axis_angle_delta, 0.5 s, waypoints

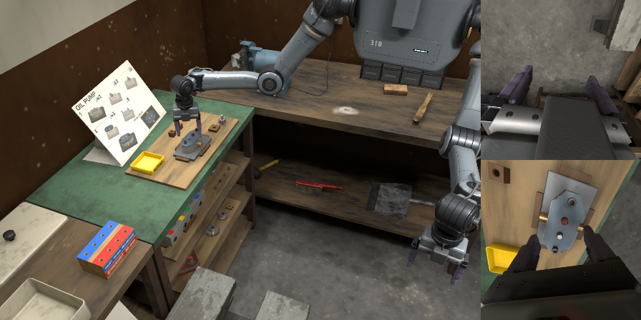R 320 -701 108, 0 0 -100, -58 82 0, 74. L 579 276 162, 0 0 -100, 0 -100 0, 94. Base. Camera 1337 219 1044, -65 -43 -63, -52 85 -5

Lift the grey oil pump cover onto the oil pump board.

right position: -0.7 -0.1 -2.3; rotation: -0.01 0.00 -1.00 27.1
left position: 0.0 0.0 0.0
base: 0.0 0.0 0.0
